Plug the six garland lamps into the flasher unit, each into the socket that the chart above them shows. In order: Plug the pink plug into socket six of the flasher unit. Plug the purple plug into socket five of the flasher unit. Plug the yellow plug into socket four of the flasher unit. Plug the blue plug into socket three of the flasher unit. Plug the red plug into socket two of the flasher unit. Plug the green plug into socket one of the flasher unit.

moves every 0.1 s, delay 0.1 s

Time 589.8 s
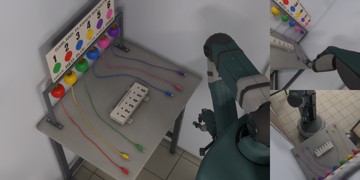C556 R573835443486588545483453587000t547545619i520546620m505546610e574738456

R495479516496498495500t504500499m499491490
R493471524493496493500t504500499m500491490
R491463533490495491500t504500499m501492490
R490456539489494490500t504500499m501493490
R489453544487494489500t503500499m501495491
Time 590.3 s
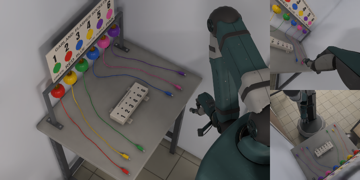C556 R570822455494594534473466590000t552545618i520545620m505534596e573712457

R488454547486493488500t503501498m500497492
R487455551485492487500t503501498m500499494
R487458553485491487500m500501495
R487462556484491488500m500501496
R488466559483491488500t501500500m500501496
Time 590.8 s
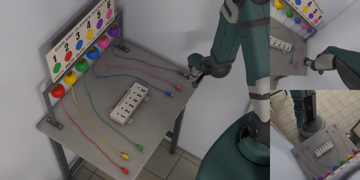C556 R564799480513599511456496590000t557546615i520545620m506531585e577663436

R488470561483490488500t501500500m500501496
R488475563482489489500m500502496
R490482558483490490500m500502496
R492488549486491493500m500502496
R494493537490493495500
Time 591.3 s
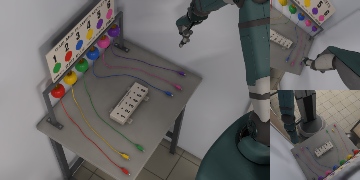C556 R559786510532594485443531576000t558546615i520545620m506533579e577663436

R496496525493496497500m500501498
R498498514496498498500
R500499506
hold
hold
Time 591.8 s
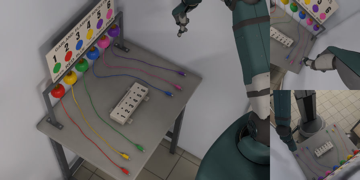C556 R558784519537590478441541569000t558546615i520545620m506534576e576673443

hold
R500501500
R500504500e500504500
R500508500e500508500
R500512500e500513500
R500516500e500516500
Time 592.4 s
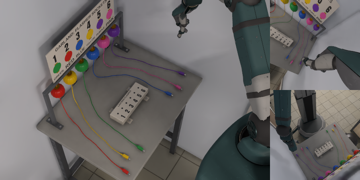C556 R558786519537591479441540570000t558546615i520545620m506534576e576675443

R500520500e500520500
R500523500e500522500
R500527500e499524501
R500526500e499523501
R500522500e500521500
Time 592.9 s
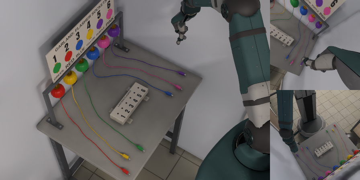C556 R558799519537591479441540570000t558546615i520545620m506534576e576688444

R500520500e500520499
R500520499e500521500
R500521500e500521500
R500520500e500521500
R500521500e500521500
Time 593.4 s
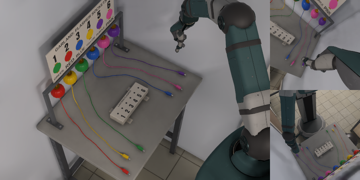C556 R558809519537591479441540570000t558546615i520545620m506534576e576697444

R500521500e500521500
R500520500e500521500
R500521500e500522500
R500521500e500522500
R500522500e500522500
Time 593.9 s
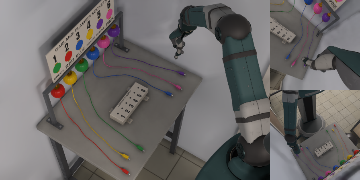C556 R558820519537591479441540570000t558546615i520545620m506534576e576708444

R500521500e500521500
R500522500e500521500
R500521500e500521500
R500522500e500522500
R500522500e500522500
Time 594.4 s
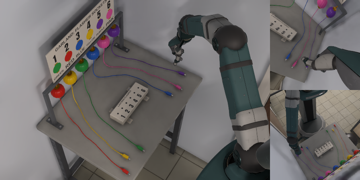C556 R558831519537591479441540570000t558546615i520545620m506534576e576719444

R500522500e500522500
R500521500e500521500
R500520500e500520500
R500519500e500519500
R500519500e500519499
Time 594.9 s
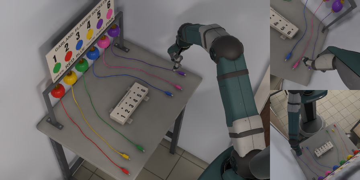C556 R558842519537591479441540570000t558546615i520545620m506534576e576730444

R500519500e500520499
R500521499e500521499
R500522500e500522500
R500520500e500521500
R500517500e500519499
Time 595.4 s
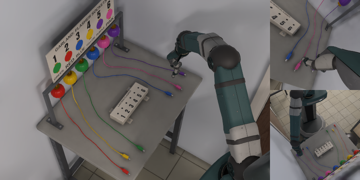C556 R558854519537591479441540570000t558546615i520545620m506534576e576743444

R500513500e500516498
R500509500e500511499
hold
hold
R504507496495500499500
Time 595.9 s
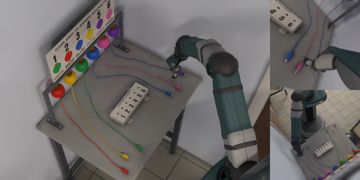C556 R558859519537591479441540570000t558546615i520545620m506534576e576748443

R509514493490501497500
R510519494485501496500
R507521496484501496500
R504519497488501497500
R502515499493501498500
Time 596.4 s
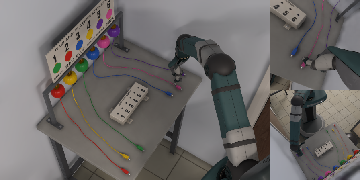C556 R561866516541583462444555561000t558546615i520545620m506534576e576757449

R501511499
R500508500499500500500
R499504500
hold
hold
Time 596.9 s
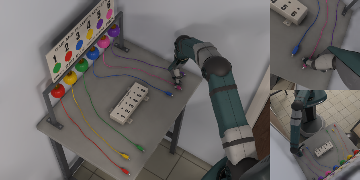C556 R562871516541580456445560558000t558546615i520545620m506534576e575764452

hold
R500502500
R500504500
R500505499
R500506499
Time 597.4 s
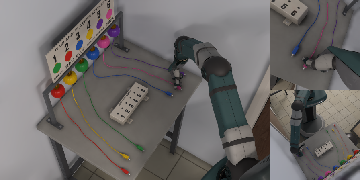C556 R562872516541580457445560558000t558546615i520545620m506534576e575764452

R500506500
R500506500
R501506500
R500500500i501504502
R501499499t500498500i502507504
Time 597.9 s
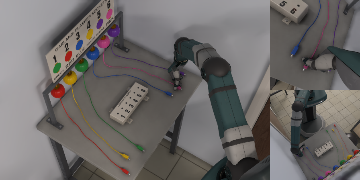C556 R562874516541580457445560558000t558545615i520542618m506534576e575766452

Ri503509505
Rt500501500i503510505
Rt500502499i501510504
Ri500510503
Rt487505502
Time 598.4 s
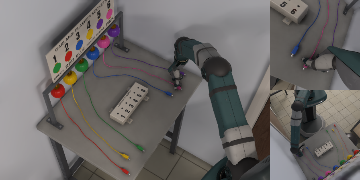C556 R562873516541580457445560558000t558546615i521545620m506534576e575765452

Rt481506503i499509503
Rt481506502i499508503
Rt482505501i499506503
Rt482504501i500503503
Rt482504501i501500502
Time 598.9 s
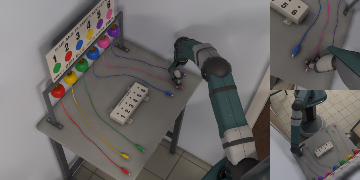C556 R562873515542580457445560558000t542548618i520548620m506534576e575765452

Rt482504500i501497500
Rt482506499i501496499
Rt483510497i501495497
Rt484517494
Rt484523491i500497497
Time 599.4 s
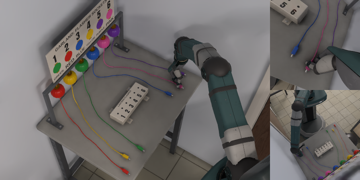C556 R562873516541580457445560558000t542545619i521546621m506534576e575765452

hold
hold
R499496499
R498488499501500500500
R495478497506502502500
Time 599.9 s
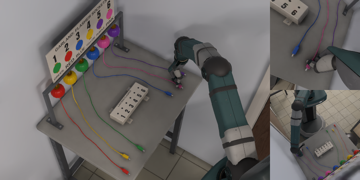C556 R562872515541580457445560558000t542552617i521550621m506534576e575764452

R491471495513504503500
R484467492519505506500
R478467489523506508500
R473470487524505510500
R470475486524504512500
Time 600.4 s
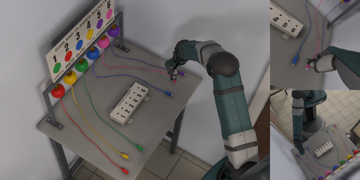C556 R553857512530593480446534577000t542552617i521551621m506534576e575744440

R467481486524504514500
R466485487523503515500
R466490488522502516500
R467495489521502517500
R469500491521502519500
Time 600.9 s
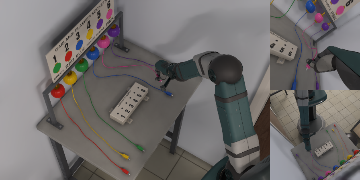C556 R536849507505598520448486584000t542552617i521551621m506534576e572731426

R471504493520501519500
R474508495520501520500
R478511497519501520500
R481514498519500521500
R484516499518500521500
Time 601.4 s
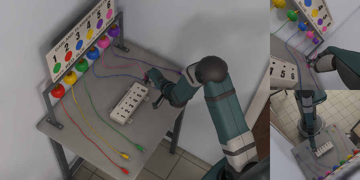C556 R522850506474581552463442572000t542552617i521551621m506534576e564739432

R488517501515500518500
R491518502511500513500
R492516504506499507500
R493514504503499503500
R496509503
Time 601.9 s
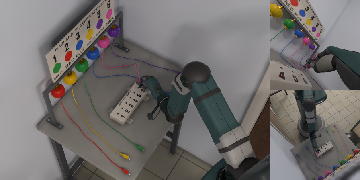C556 R516858507456561566478422559000t542552617i521551621m506534576e556760443

hold
hold
R500500500
hold
R499502499501500497500
R499504497503499495500
